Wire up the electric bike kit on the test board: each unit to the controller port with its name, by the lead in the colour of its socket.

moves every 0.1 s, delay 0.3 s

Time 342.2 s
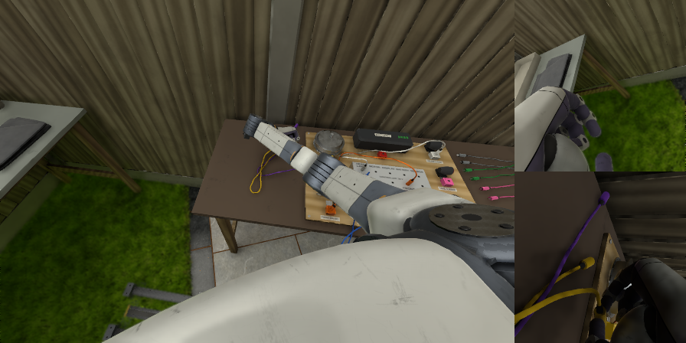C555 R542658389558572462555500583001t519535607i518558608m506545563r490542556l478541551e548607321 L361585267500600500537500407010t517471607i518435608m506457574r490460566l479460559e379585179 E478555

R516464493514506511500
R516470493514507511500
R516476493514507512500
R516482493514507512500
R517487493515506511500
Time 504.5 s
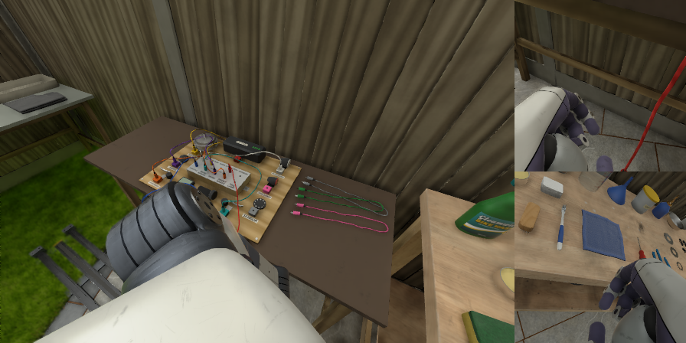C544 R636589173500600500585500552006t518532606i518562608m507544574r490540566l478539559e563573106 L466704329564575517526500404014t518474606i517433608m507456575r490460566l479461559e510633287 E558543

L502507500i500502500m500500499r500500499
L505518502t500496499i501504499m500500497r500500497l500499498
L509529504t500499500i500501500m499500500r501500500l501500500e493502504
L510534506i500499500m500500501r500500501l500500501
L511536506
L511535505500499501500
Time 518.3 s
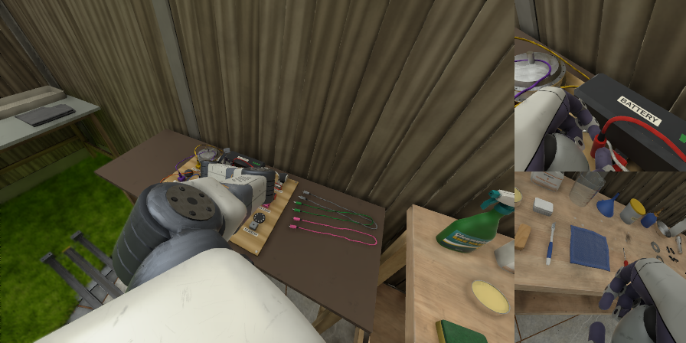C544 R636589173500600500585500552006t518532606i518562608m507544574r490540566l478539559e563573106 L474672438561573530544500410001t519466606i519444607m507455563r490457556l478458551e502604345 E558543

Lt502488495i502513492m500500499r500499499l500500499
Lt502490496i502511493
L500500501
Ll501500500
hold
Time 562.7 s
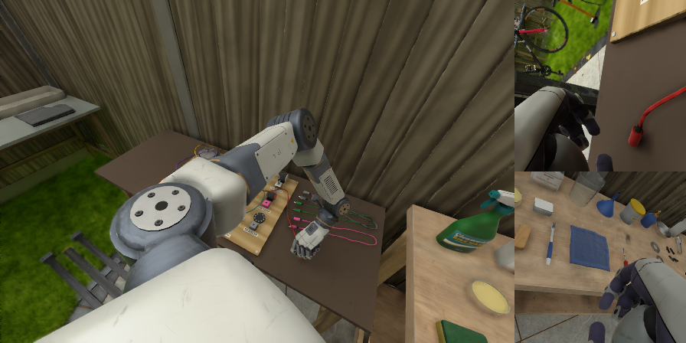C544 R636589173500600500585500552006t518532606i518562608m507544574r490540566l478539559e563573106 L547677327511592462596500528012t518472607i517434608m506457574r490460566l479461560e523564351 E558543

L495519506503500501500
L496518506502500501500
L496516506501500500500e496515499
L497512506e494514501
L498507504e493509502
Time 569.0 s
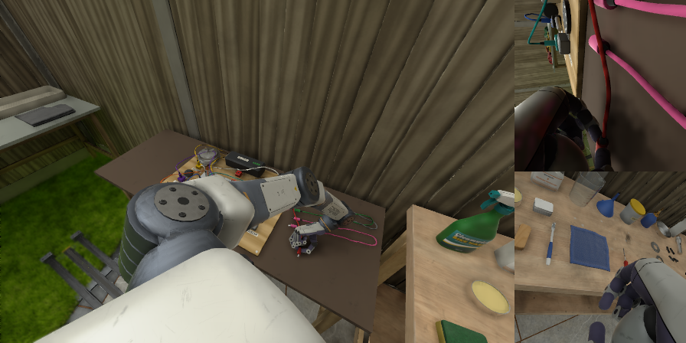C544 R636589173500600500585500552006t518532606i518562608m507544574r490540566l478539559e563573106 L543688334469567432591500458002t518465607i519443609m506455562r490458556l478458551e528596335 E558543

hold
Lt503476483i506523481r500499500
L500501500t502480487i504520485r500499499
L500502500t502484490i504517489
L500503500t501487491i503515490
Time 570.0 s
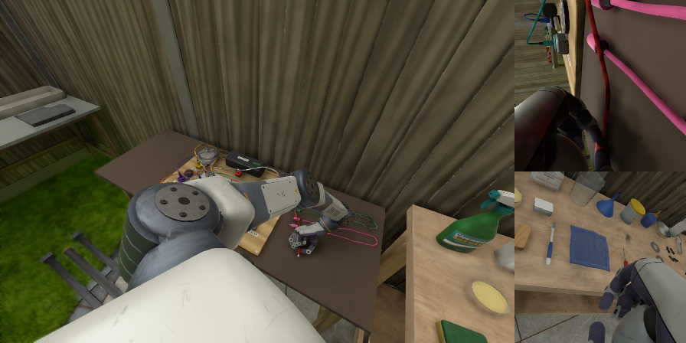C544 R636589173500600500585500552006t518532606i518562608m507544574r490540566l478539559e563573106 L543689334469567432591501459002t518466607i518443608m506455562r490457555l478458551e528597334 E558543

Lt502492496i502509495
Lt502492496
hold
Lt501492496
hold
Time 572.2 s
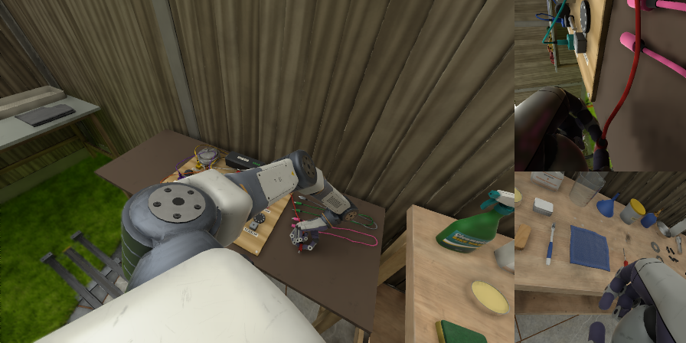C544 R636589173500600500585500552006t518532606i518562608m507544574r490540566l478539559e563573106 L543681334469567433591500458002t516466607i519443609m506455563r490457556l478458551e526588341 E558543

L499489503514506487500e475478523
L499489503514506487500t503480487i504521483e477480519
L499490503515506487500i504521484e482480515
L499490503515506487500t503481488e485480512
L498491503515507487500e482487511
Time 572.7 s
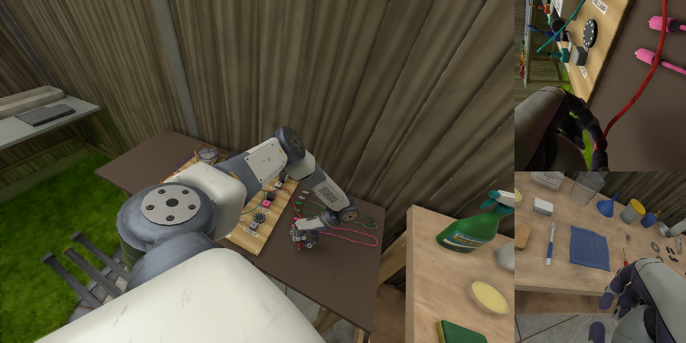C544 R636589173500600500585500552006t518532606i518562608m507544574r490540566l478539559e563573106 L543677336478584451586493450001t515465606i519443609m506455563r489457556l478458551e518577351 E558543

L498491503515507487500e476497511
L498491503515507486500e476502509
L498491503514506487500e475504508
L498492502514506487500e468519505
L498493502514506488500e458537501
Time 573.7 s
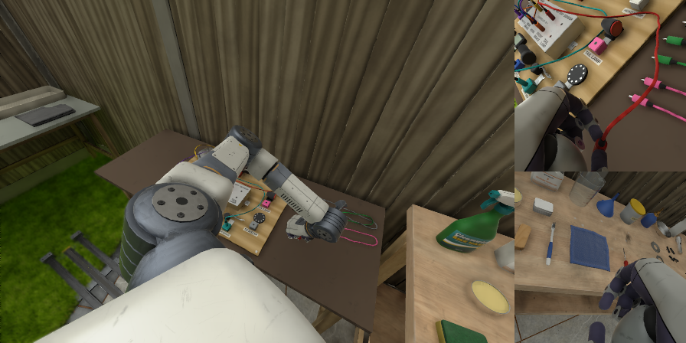C544 R636589173500600500585500552006t518532606i518562608m507544574r490540566l478539559e563573106 L543668341515599499568489428001t514465606i519443609m506455563r489457556l478458551e491582359 E558543

L484483522514507486500e456496500
L478479528513507487500e452484502
L474478532512507488500e449475502
L473478534510506489500e449471499
L473479535509506490500e448471495
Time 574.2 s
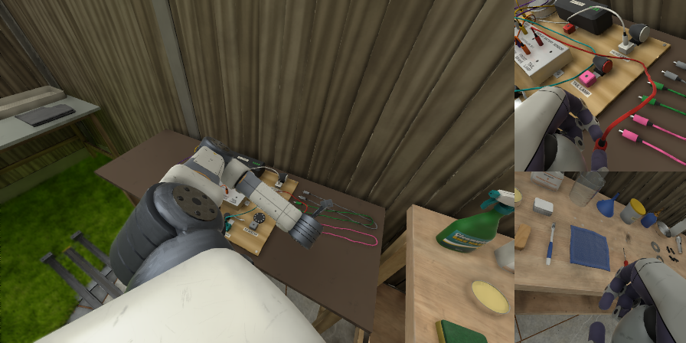C544 R636589173500600500585500552006t518532606i518562608m507544574r490540566l478539559e563573106 L538661350538591519557493418001t514465606i519443609m506455563r489457556l478458551e471589357 E558543

L476482531508505492500t503482489i504521483e456476492
L480488526506503494500e465481492
L484491522504502496500e474484493
L486493521503502497500e479486493
L487494520502502498500e481487493
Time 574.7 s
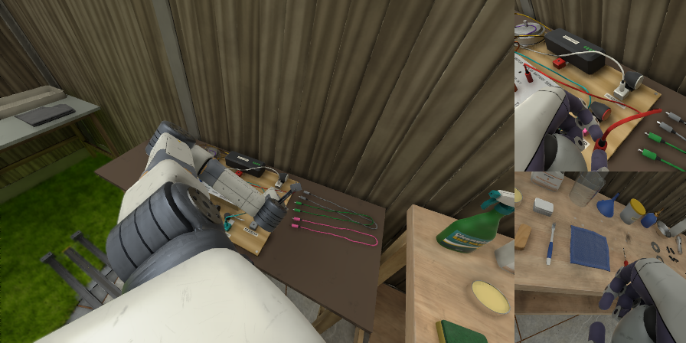C544 R636589173500600500585500552006t518532606i518562608m507544574r490540566l478539559e563573106 L526651366554579528548498412001t514465606i519443609m506455563r489457556l478458551e447577356 E558544

L488496518501501498500e484488494
L488497517501500498500e488490495
L488497517502500498500e489489496
L488497518e489491495
L488498519e489491495
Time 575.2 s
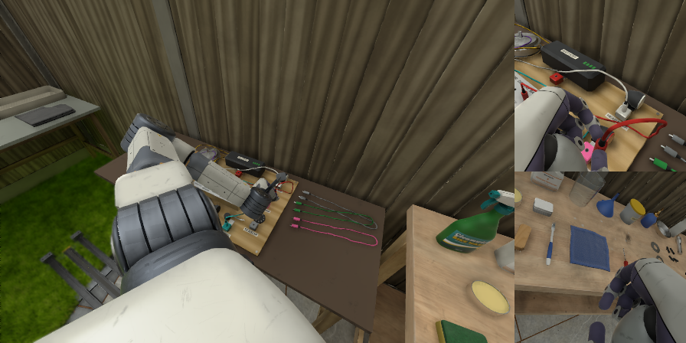C544 R636589173500600500585500552006t518532606i518562608m507544574r490540566l478539559e563573106 L520648376559576529545499411001t514465606i519443609m506455563r489457556l478458551e436570353 E558543

L487498521e490491495
L487499521e486496492
L485498525e477510482
L480498532e467523470
L475497540e467529465
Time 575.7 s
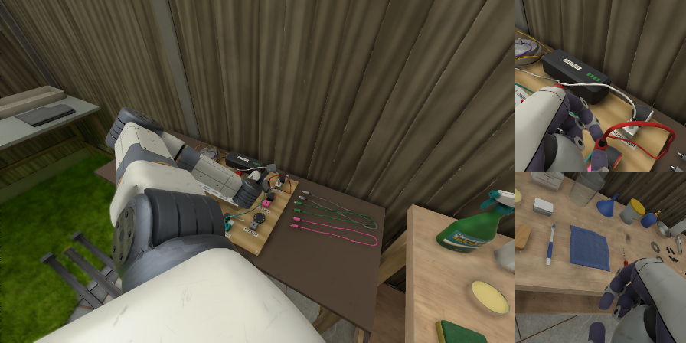C544 R636589173500600500585500552006t518532606i518562608m507544574r490540566l478539559e563573106 L514647385560575530545500411001t514465606i519443609m506455563r489457556l478458551e431565351 E558543

L472497542e474529467
L473499541e483527473
L474502539e490522480
L474506536e495520485
L473510534e498518489
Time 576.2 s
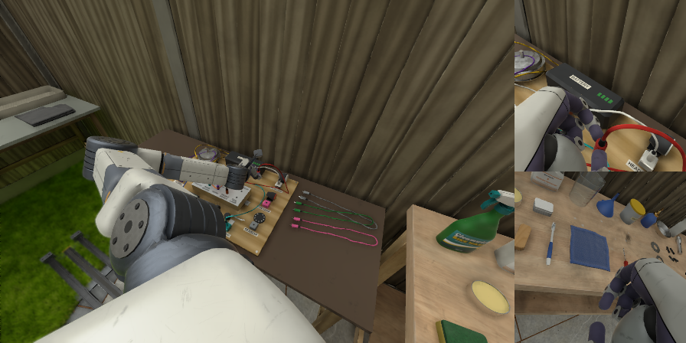C544 R636589173500600500585500552006t518532606i518562608m507544574r490540566l478539559e563573106 L503645403559575530545500411001t514465606i519443609m506455563r489457556l478458551e419574338 E558543

L474513530
L474516528
L475518526
L475519525
L476518524
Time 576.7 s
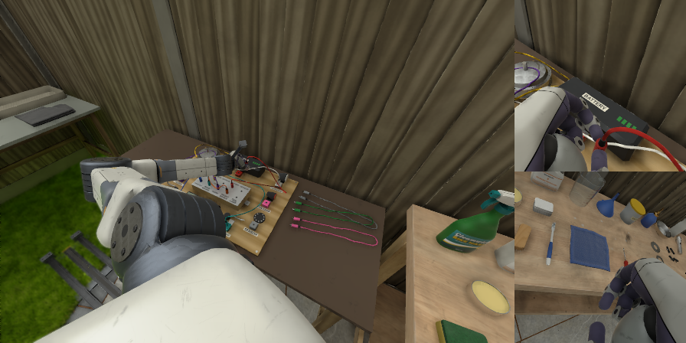C544 R636589173500600500585500552006t518532606i518562608m507544574r490540566l478539559e563573106 L490650420560575530545500411001t514465606i519443609m506455563r489457556l478458551e416583332 E558543

L476518523
L477520522
L479523519
L485525514
L492525507500500500500
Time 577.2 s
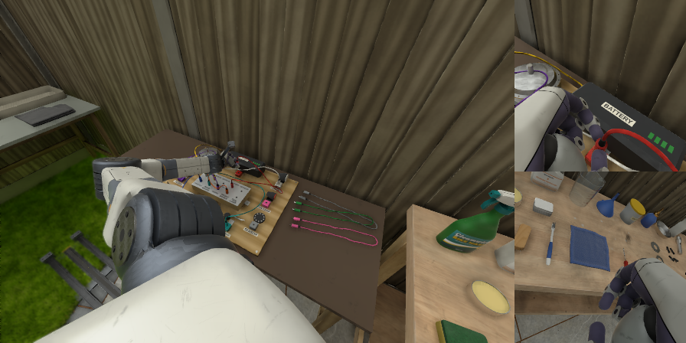C544 R636589173500600500585500552006t518532606i518562608m507544574r490540566l478539559e563573106 L478659432560575530545500411001t514465606i519443609m506455563r489457556l478458551e420585335 E558543

L498521502t503482490i504521482
L500511500
hold
hold
L508504504501502498500
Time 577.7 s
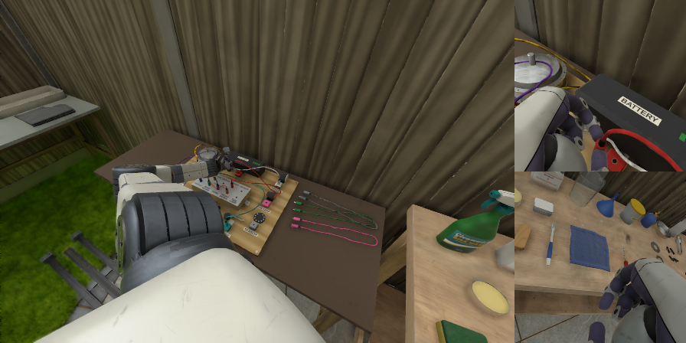C544 R636589173500600500585500552006t518532606i518562608m507544574r490540566l478539559e563573105 L473670437560575530545500410002t514465606i519443609m506455563r489457556l478458551e426592336 E558543

L516509508502504496500
L518512509502504496500
L513512506501503497500
L506511503
L501509501
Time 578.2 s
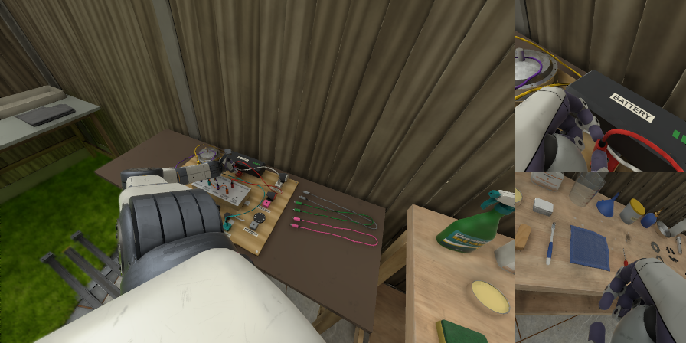C544 R636589173500600500585500552006t518532606i518562608m507544574r490540566l478539559e563573106 L477673439563572529542500409002t514466606i519443609m506455563r489457556l478458551e429596337 E558543

L499507501501500500500
L498506501
L498504501
hold
hold
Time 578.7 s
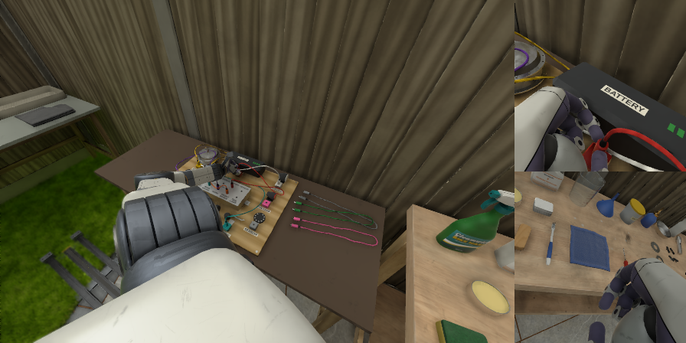C544 R636589173500600500585500552006t518532606i518562608m507544574r490540566l478539559e563573106 L480677440565570528540500408002t514466607i519444608m506455563r489457556l478458551e435600338 E558543

hold
hold
Li504519485
hold
hold
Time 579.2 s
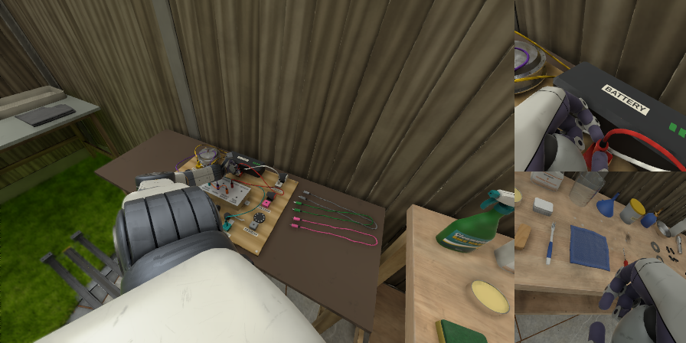C544 R636589173500600500585500552006t518532606i518562608m507544574r490540566l478539559e563573106 L479677440565570528540500408002t514467607i519444608m506455563r489457556l478458551e436601338 E558543

hold
hold
hold
L498503501497500499500t506473481i506525478
L496503502495500499500t506471479i506526476
L496504502495498499500
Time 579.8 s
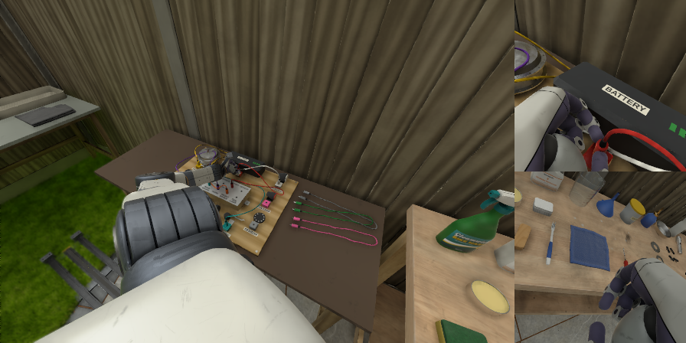C544 R636589173500600500585500552006t518532606i518562608m507544574r490540566l478539559e563573106 L479677440565570528540500408002t514467607i519444608m506455563r489457556l478458551e436601338 E558543

L497504501497496499500
L499505500497493499500
L499506500498491499500t506471478
L499506499499489500500
L499507499499488500500e501515489
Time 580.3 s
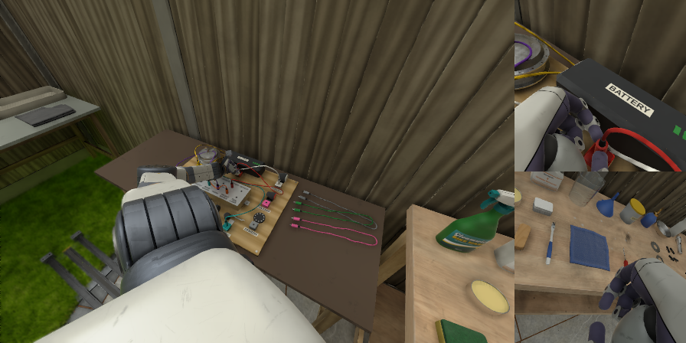C544 R636589173500600500585500552006t518532606i518562608m507544574r490540566l478539559e563573106 L478678440566570527543494410002t514466607i519444608m506455563r489457556l478458551e436597342 E558543

L499507499499488500500e503514490
L500506500500489500500
L499506500500492501500
hold
hold
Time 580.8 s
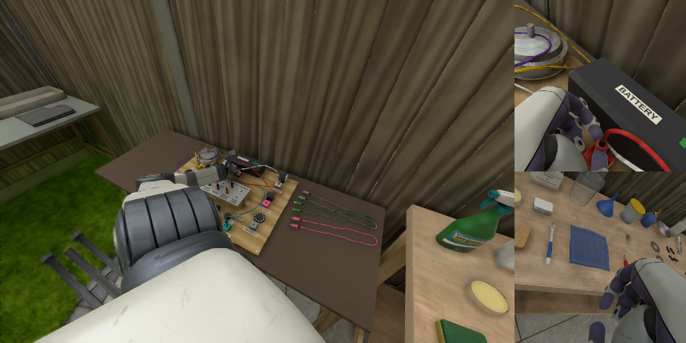C544 R636589173500600500585500552006t518532606i518562608m507544574r490540566l478539559e563573106 L478678441561570537558492419002t514466607i519443608m506455563r489457556l478458551e436602338 E558543

hold
L499506501500507500500
L500506502500514500500
L499506502500519501500
L499506502500517501500
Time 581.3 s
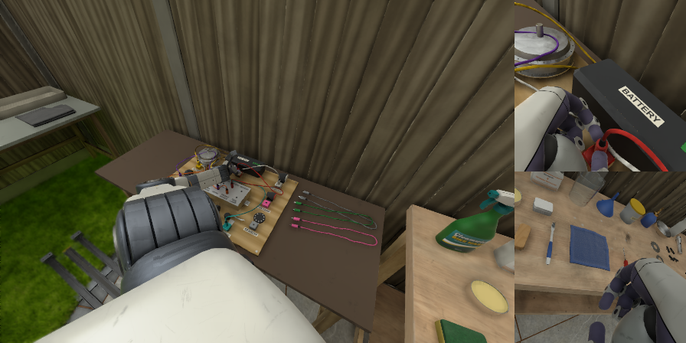C544 R636589173500600500585500552006t518532606i518562608m507544574r490540566l478539559e563573106 L478678441559570540562493421002t514466607i519443608m506455563r489457556l478458551e436604336 E558543

L498507502500508501500
L499508500500497500500
L500509499500490500500
L500510499500487501500
L500510499499486501500
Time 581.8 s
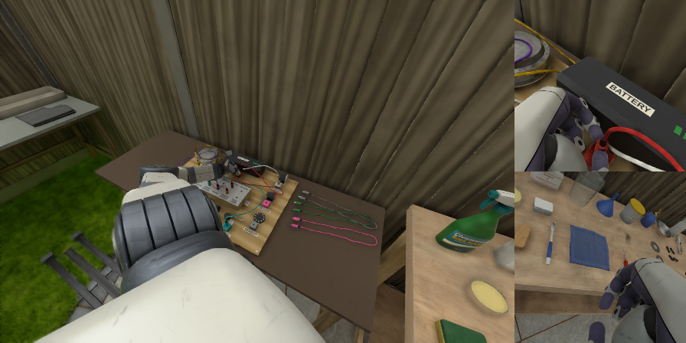C544 R636589173500600500585500552006t518532606i518562608m507544574r490540566l478539559e563573106 L479678441566570527543494410002t514466607i519443608m506455563r489457556l478458551e437597342 E558543

L499511499499487500500
L499511500499491500500
Lt508471477i506526479
hold
hold
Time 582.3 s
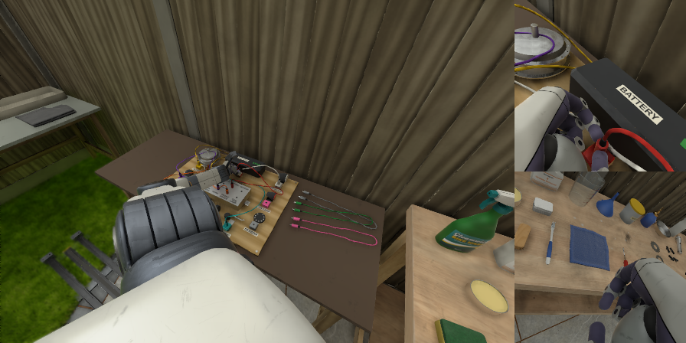C544 R636590173500600500585500552006t518532606i518562608m507544574r490540566l478539559e563573107 L479679441559570540560494421002t514466607i519443607m506455563r489457556l478458551e437606336 E558543

L500507501
Lt504470475i506524483
Li504521487
Lt504473477i502514496
Lt505472478i501511502m500500501r500500501l501500501
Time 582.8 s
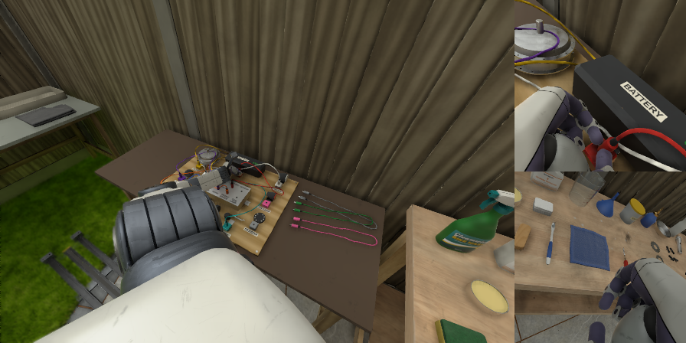C544 R636589173500600500585500552006t518532606i518562608m507544574r490540566l478539559e563573106 L478680440558571540562493422000t519463607i521452600m506455563r489457556l478458551e438607335 E558543

hold
hold
L500498500t507483485i499497505m500500502r500500502l500500501
L500496500t505500495i497482509m500501503r500501504l501502505
L501496501t504512501i495474511m500501506r500502507l501502507
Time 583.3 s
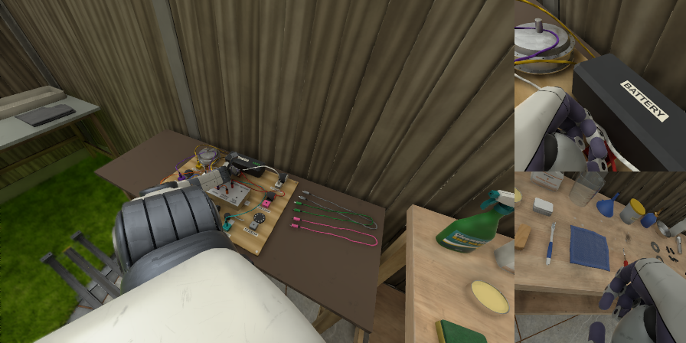C544 R636589173500600500585500552006t518532606i518562608m507544574r490540566l478539559e563573106 L478681440558571540562494422000t514455607i523465596m507455564r490457557l478458551e439608334 E558543

L502496501t504514500r500501504l500501503
L503496501i496480511r500500502l500500502
L503496501i499491503m500500502r500500502l500500502
Lm500500502
Li500499501m500500502r500500502
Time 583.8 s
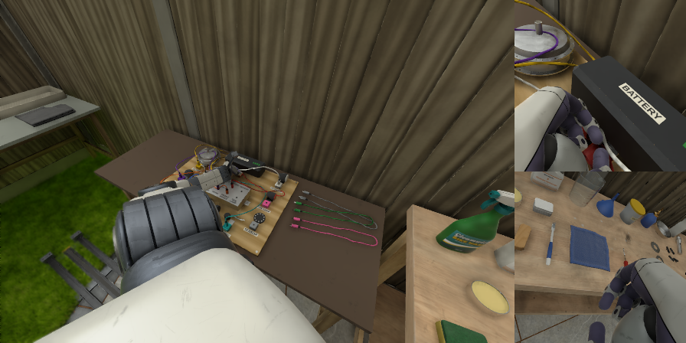C544 R636589173500600500585500552006t518532606i518562608m507544574r490540566l478539559e563573106 L479679440558571540562493422002t517466607i519442606m507456570r490459563l478460557e438607334 E558543

Lm500500503r500501501
Lr500501501
L500499500
L496494497501501501500
L491486493501502502500i500499500l501501500
L490483491501505505500
L494485492502510509500e480479503
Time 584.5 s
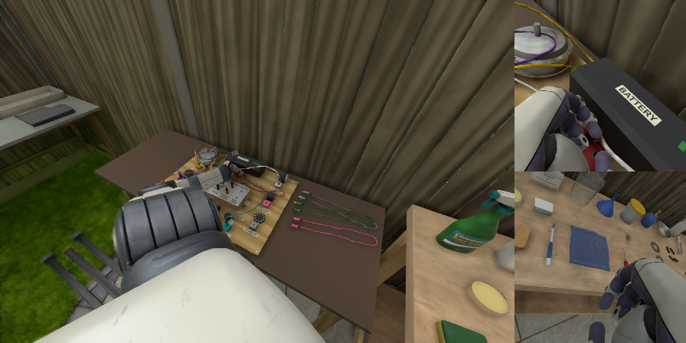C544 R636589173500600500585500552006t518532606i518562608m507544574r490540566l478539559e563573106 L480679440558571540562494422007t518469606i518437608m507456574r490460566l478460559e438607334 E558543

L498489493503514512500e485479505
L500491494504515514500e488480505
L501491494504514514500
L500491494504514514500
L500491494503514513500
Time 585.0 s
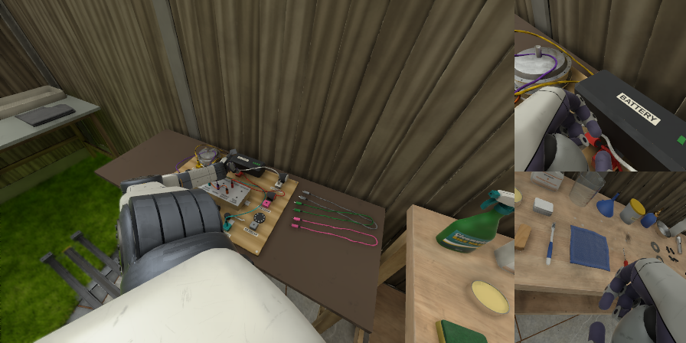C544 R636589173500600500585500552006t518532606i518562608m507544574r490540566l478539559e563573106 L476672437554576536552503415008t518469606i518437608m507456574r490460566l479461559e429599334 E558544

L500491494503515513500
L501492494503515514500
L502494494504515514500
L504496494504515514500
L505497494503514513500
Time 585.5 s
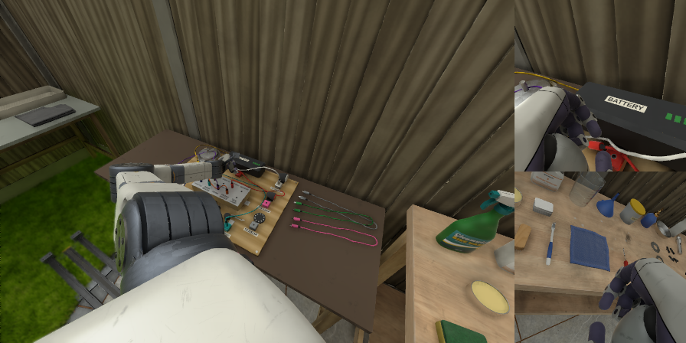C544 R636589173500600500585500552006t518532606i518562608m507544574r490540566l478539559e563573106 L476668434543585529528518406008t518469606i518437608m507456574r490460566l479461559e424590337 E558543

L505498494503514514500
L506499495504515514500
L506500494504515514500
L506500494503514513500
L506499494503514514500
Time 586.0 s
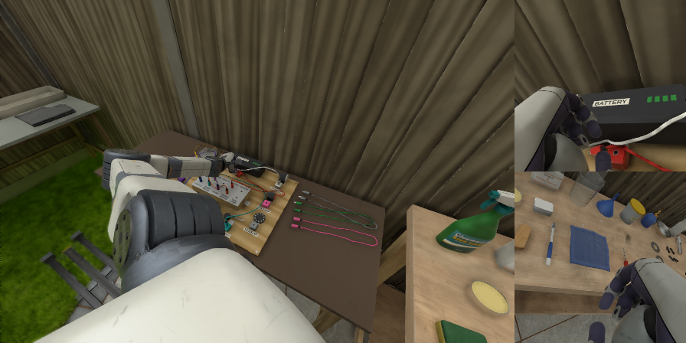C544 R636589173500600500585500552006t518532606i518562608m507544574r490540566l478539559e563573106 L477666431529592525498527404008t518469606i518437608m507456574r490460566l479461559e423582340 E558543

L506500494503515514500
L506500494504515514500e506484511
L506500494504514513500e506485510
L506500494504514514500e507485510
L506499494503515514500
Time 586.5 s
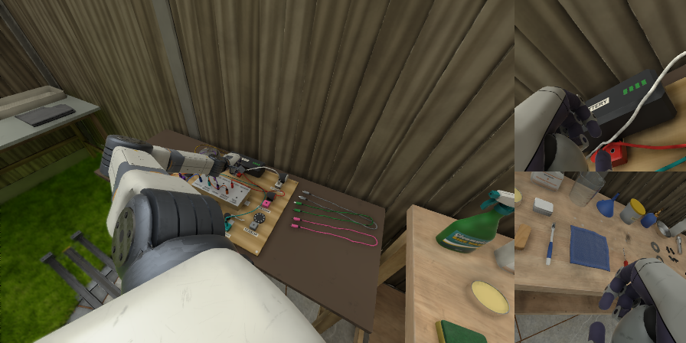C544 R636589173500600500585500552006t518532606i518562608m507544574r490540566l478539559e563573106 L480666428512596526467529410008t518469606i518437608m507456574r490460566l479461559e425576343 E558543

L505500493503515514500
L506500493503515514500
L506500494503514513500
L506500494504514513500
L508502493504515514500
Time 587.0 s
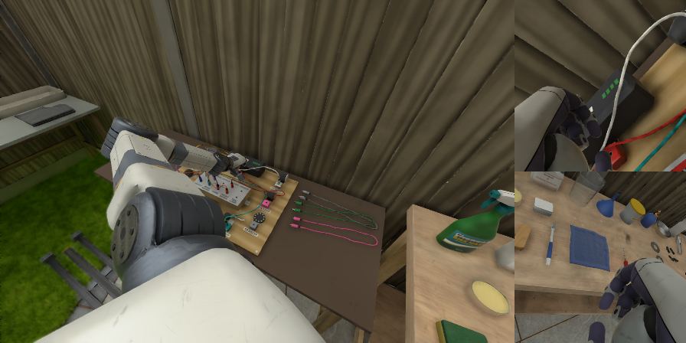C544 R636589173500600500585500552006t518532606i518562608m507544574r490540566l478539559e563573106 L482665425497595531440523424008t518469606i518437608m507456574r490460566l479461559e428568348 E558543

L509505492503515514500
L511507493503514514500
L513510492503514514500
L514513494503514513500
L512515497503512511500
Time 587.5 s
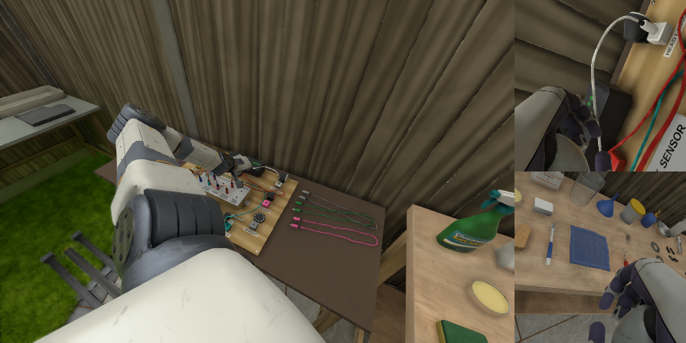C544 R636589173500600500585500552006t518532606i518562608m507544574r490540566l478539559e563573106 L485666422484590540419511443008t518469606i518436608m507456574r490460566l479461559e433563352 E558543

L508516503502509508500
L503516509
L500513509
L499507505
L499502501501500500500
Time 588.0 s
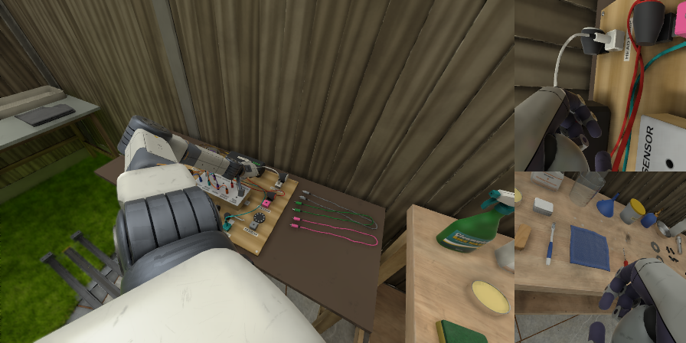C544 R636589173500600500585500552006t518532606i518562608m507544574r490540566l478539559e563573106 L490672420475584548408496461008t518469606i518436608m507456574r490460566l479461559e435571352 E558543

hold
hold
hold
L499506507
L498512513499500500500
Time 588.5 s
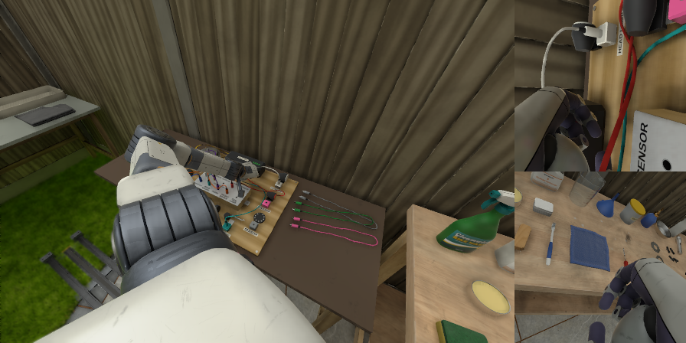C544 R636589173500600500585500552006t518532606i518562608m507544574r490540566l478539559e563573106 L490676422475584549408495462008t518469606i518436608m507456574r490460566l479461559e436576351 E558543

L497516515
L497515515
L497514512
L498511510
L499507506
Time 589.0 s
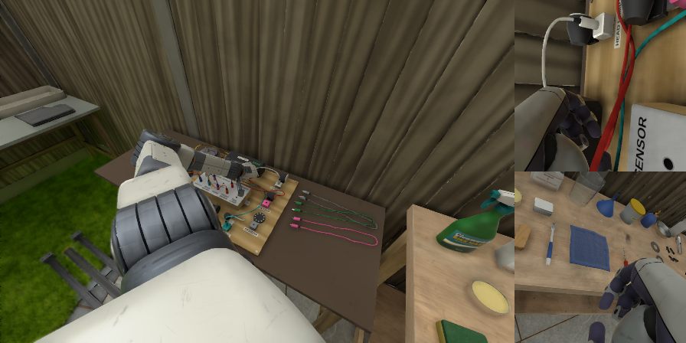C544 R636589173500600500585500552006t518532606i518562608m507544574r490540566l478539559e563573106 L489679426475584548408495462008t518469606i518436608m507456574r490460566l479461559e439580351 E558543

hold
hold
hold
Lt500495500i500505500
L500500500
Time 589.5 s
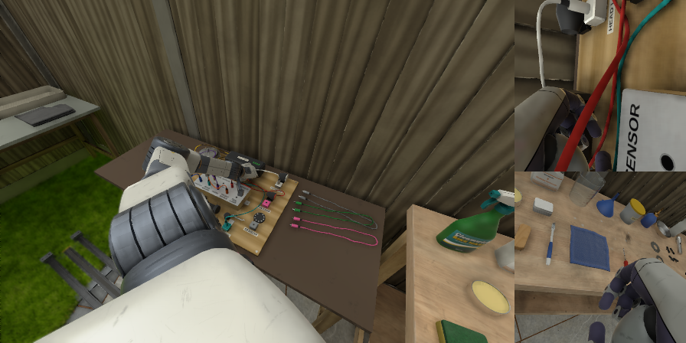C544 R636589173500600500585500552006t518532606i518562608m507544574r490540566l478539559e563573106 L489684430475584548408495462008t518469606i518436608m507456574r490460566l479461559e443585352 E558543

Li500506500
Li501506500
Li501506500
Lt500502500i501506499
Lt500504500i501505499
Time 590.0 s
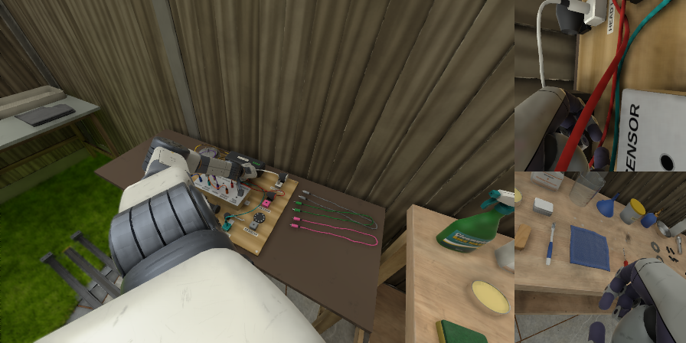C544 R636589173500600500585500552006t518532606i518562608m507544574r490540566l478539559e563573106 L489684430475584549408495462000t518464607i518442608m507456574r490460566l479461559e443585352 E558543

Li501505499
Lt500498499i500502499
Lt500492497i500504496m500500498r500499498l500499499
Lt501488495i502508494m500500497r500500497l501500497
Lt501488495i502509494m500500497r500500497l501500497
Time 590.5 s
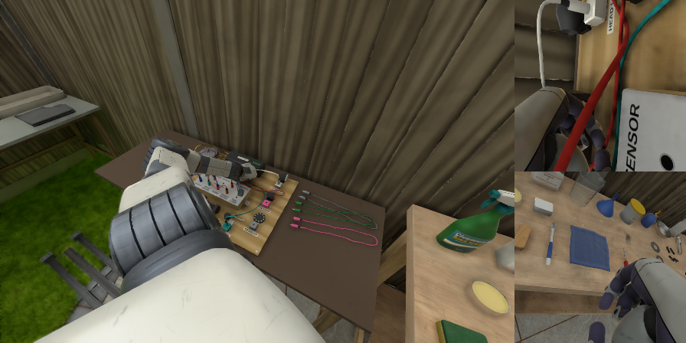C544 R636589173500600500585500552006t518532606i518562608m507544574r490540566l478539559e563573106 L489684430475584548408495462000t518467606i520450608m507456574r490460566l479461559e443585352 E558543

Lm500500497r500500497l501500497
Lt501488494i502510493m500500497r500500497
Lm500500497r500500497l500500498
Li502511493m500500497r500499497l500500498
Lm500500497l500499498
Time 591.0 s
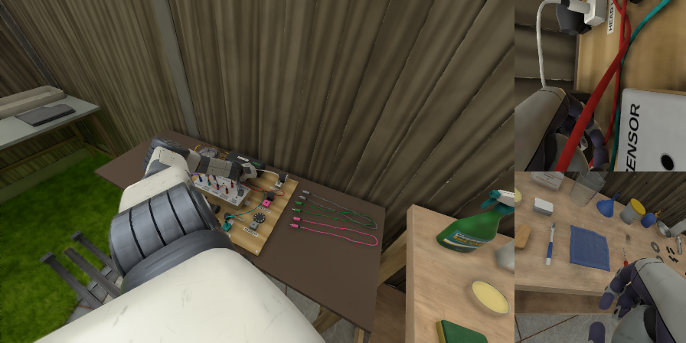C544 R636589173500600500585500552006t518532606i518562608m507544574r490540566l478539559e563573106 L489684430475584548408495462000t518463606i519450608m507456570r490460562l479461556e443585352 E558543

Lm500500497r500499497l500499498
Li502511492m500500497
Lr500499498l500499499
Lm500499498l500499499
hold
Lt500492496i501506495m500500502r500500501l500500501
Lt500499498i500497498m500501506r500501504l501503503
Lt500503500i499490500m499501509r500501508l501502505
Lt500505500i499490500m499500505r500501506
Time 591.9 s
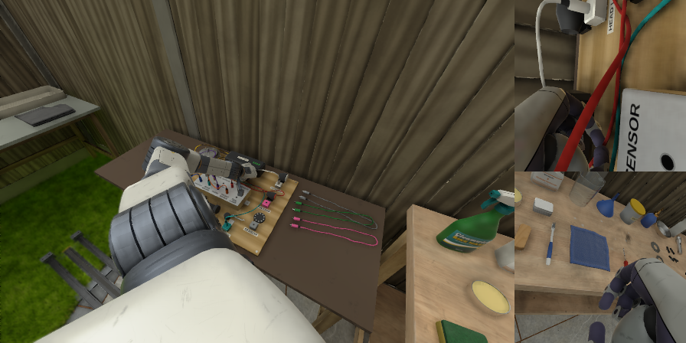C544 R636589173500600500585500552006t518532606i518562608m507544574r490540566l478539559e563573106 L489684430475584548408495462000t518463606i519450608m507455563r490458556l478459551e443585352 E558543

Lt500505501i499492501m500500502r500500504l500500503
Lt500502500i499497500m500500502r500500502
Lr500500502l500500502
Li500501500m500500502r500500502
L500501500m500500502l500500502
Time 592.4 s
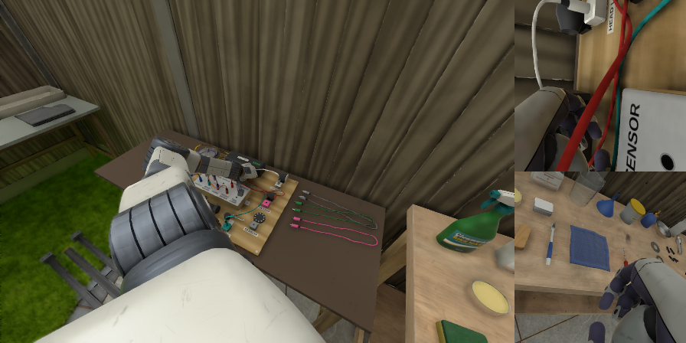C544 R636589173500600500585500552006t518532606i518562608m507544574r490540566l478539559e563573106 L489684430475584548408495462005t518467606i518438608m506456571r490460564l479461557e443585352 E558543

Lt500500501r499500502
L499502501
L498503501
hold
L499501501r500499500
hold
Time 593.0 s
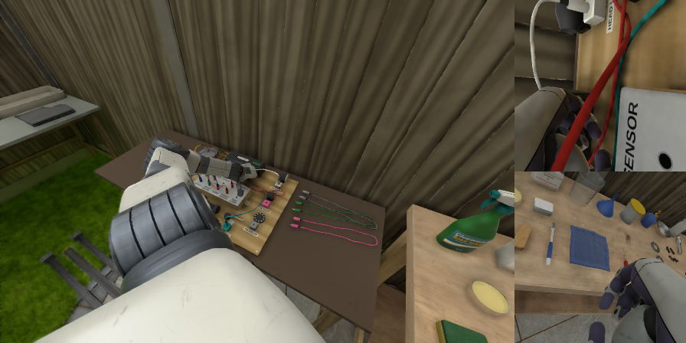C544 R636589173500600500585500552006t518532606i518562608m507544574r490540566l478539559e563573106 L488684430475584548408495462005t518467607i518439608m506457574r490460567l478461560e443585352 E558543

Lr501500499
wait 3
Lt500495500i501505500
L500501500
Li500505500
Li500505500
Li500505500
